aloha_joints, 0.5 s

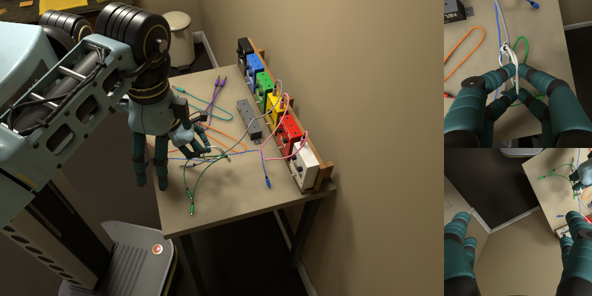R joints 123 21 -92 92 121 -98 -18, 411 -31 445, 0 0 -100, 0 100 0, 112, tips 19 -66 131, 19 66 131, -19 66 131, -19 -66 131. L joints -8 20 -22 140 -4 -105 133, 385 199 151, 44 14 -89, 29 -96 0, 0, tips 18 5 132, 19 -8 132, -19 -5 132, -19 5 132. Torso joints 757. Base. Camera 604 -349 888, -17 60 -78, 97 23 -4
[-0.135, 0.341, -0.385, 2.439, -0.078, -1.825, 2.324, 0.00, 0.018, 0.005, 0.132, 0.019, -0.008, 0.132, -0.019, -0.005, 0.132, -0.019, 0.005, 0.132, 2.144, 0.370, -1.613, 1.602, 2.112, -1.716, -0.310, 1.00, 0.019, -0.066, 0.131, 0.019, 0.066, 0.131, -0.019, 0.066, 0.131, -0.019, -0.066, 0.131, 0.757, 0.000, 0.000, 0.000]

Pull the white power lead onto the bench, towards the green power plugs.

[-0.208, 0.337, -0.604, 2.378, -0.548, -1.662, 2.602, 0.00, 0.019, -0.019, 0.118, 0.019, 0.026, 0.110, -0.019, 0.026, 0.110, -0.019, -0.026, 0.110, 2.144, 0.370, -1.614, 1.602, 2.112, -1.716, -0.310, 1.00, 0.019, -0.066, 0.131, 0.019, 0.066, 0.131, -0.019, 0.066, 0.131, -0.019, -0.066, 0.131, 0.757, 0.000, 0.000, 0.000]
